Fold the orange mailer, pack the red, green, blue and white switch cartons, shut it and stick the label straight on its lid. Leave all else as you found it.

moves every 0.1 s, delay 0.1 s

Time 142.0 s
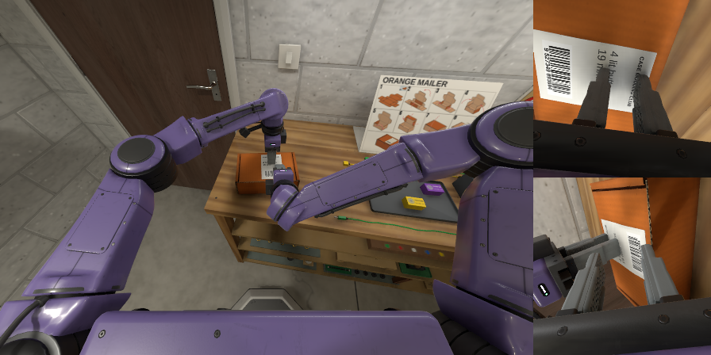C552 R517608341498561580503580439041e594540294 L507619364500600501496499600028e445563307 E500552

R560475509460498503500e569509454 L501479481e486489500
R560476511460497505500e553514462 L501483467e478487498
R560477513459497507500e537514472 L501496462e476492498
R561477514459497507500e521511484 L500509467
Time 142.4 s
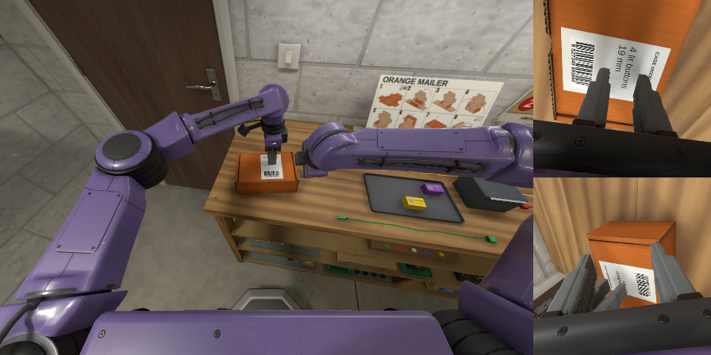C552 R537600344495589546503546411060e614543281 L507614356500600501496499600028e439559306 E500552

R562477514458497507500e507506496 L500518479
R559477514461497507500 L500522489
R541483509472497506500 L500518496
R522490505484498504500
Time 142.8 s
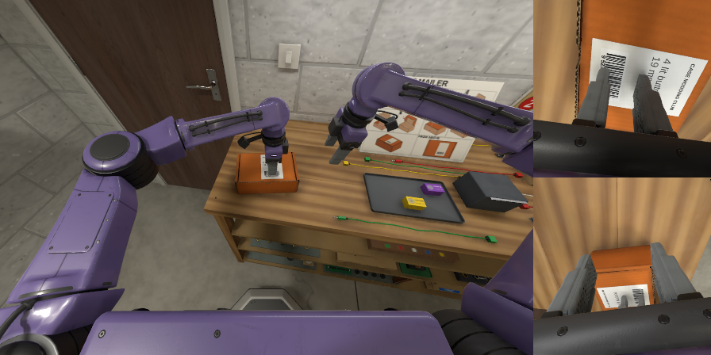C552 R555593348487599505504505400060e615544280 L507619350500600500496500600028e435561306 E500552

hold
R503499501
hold
hold
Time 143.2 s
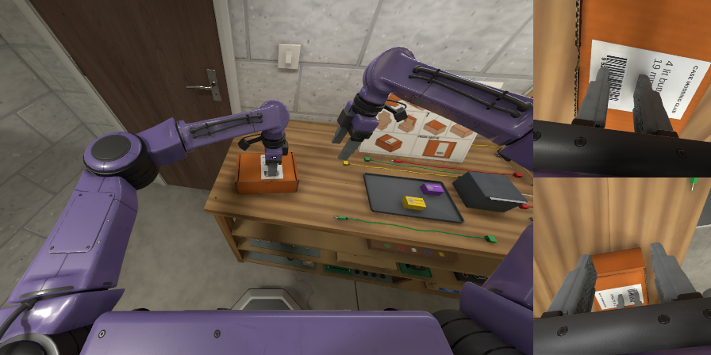C552 R558593349486599499505500400060e614544281 L507619350500600501496499600028e435561306 E500552

hold
L499487499
L497471499
L483462498499500499500e484482495
L467465496499500498532e466486492
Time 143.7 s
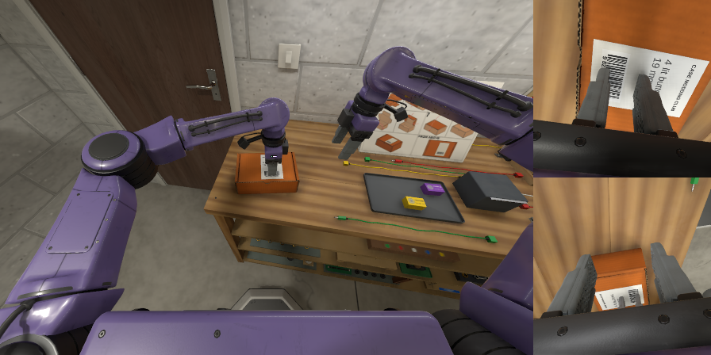C552 R558593349486599499505499400060e614544281 L507614350500600500496500600028e434557305 E500552

L452473495500500497500e451491489
L443478495500500496500e444494485
L438481495500500496500e443496481
L437481494499500496500e444498477
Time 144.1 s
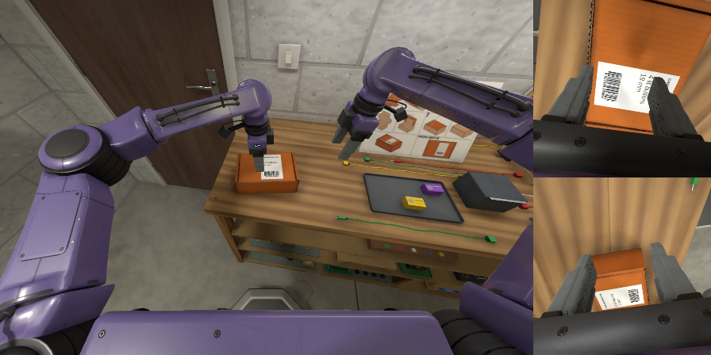C552 R558593349486599499505500400060e614544281 L492606349504600501495499600060e417555301 E500552

L437481493499500496500e446501474
L438481493500500496500e450501472
L437482493500500496500e453502470
L437482493500500497500e457502468
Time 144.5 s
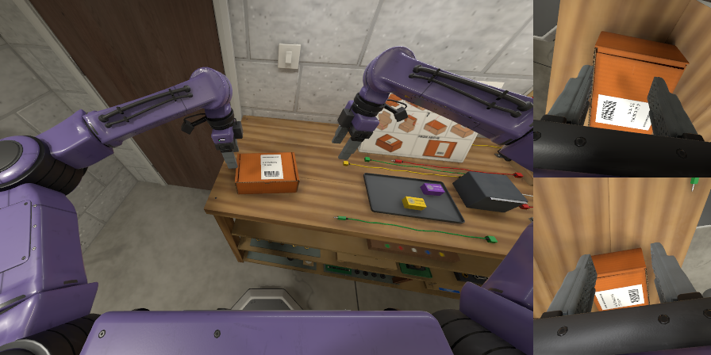C552 R558592349486599499505500400060e614544281 L471599347509600501495499600060e400555292 E500552

L437482493499500496500e461504468
L440482494
L457487496499500498500
L476493497500501499500
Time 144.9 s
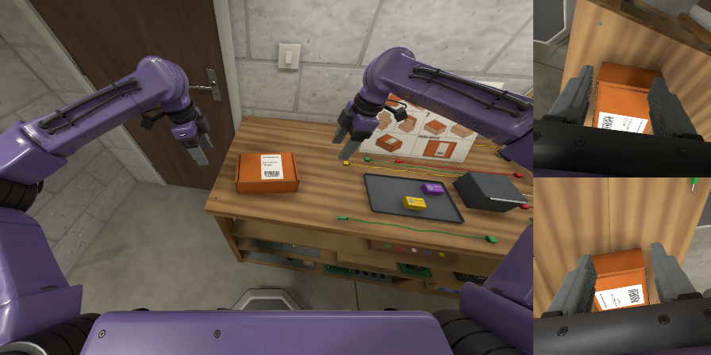C552 R558593349486599499505500400060e614544281 L452594344513599501495500600060e389556282 E500552

hold
hold
hold
hold
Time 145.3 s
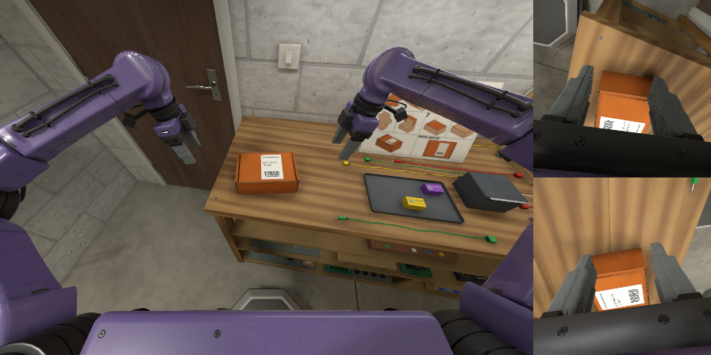C552 R558593349486599499505500400060e614544281 L448593344514599501496500600060e387556281 E500552

hold
hold
hold
hold
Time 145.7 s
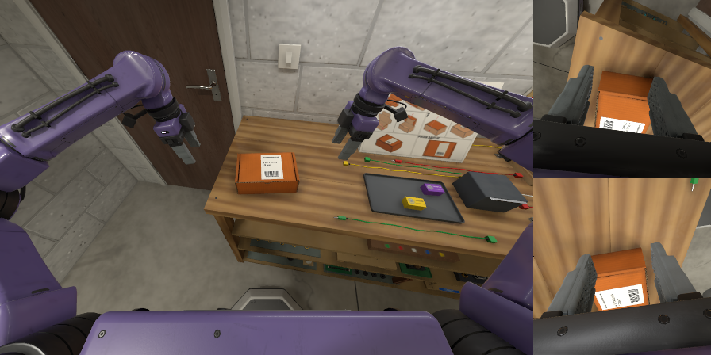C552 R558593349486599499505500400060e614544281 L448593344514599501496500600060e388556281 E500552

hold
hold
hold
hold
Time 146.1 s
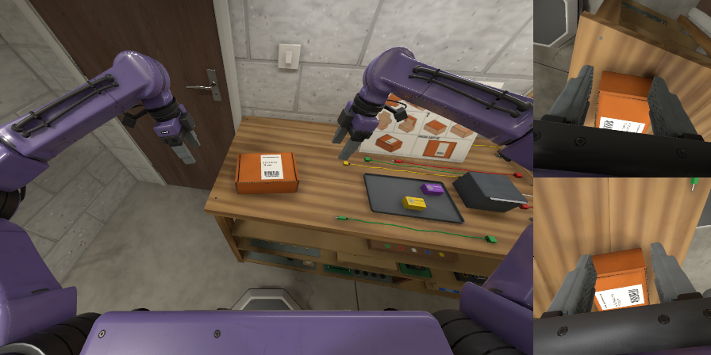C552 R558593349486599499505500400060e614544281 L448593344514599501496500600060e388556281 E500552

hold
hold
hold
hold
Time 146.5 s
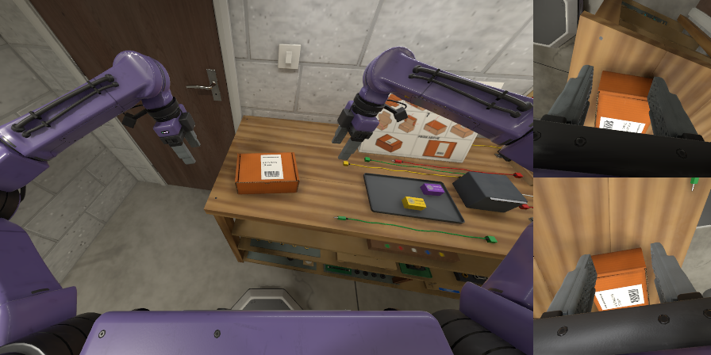C552 R558593349486599499505500400060e614544281 L448593344514599501496500600060e388556281 E500552

done
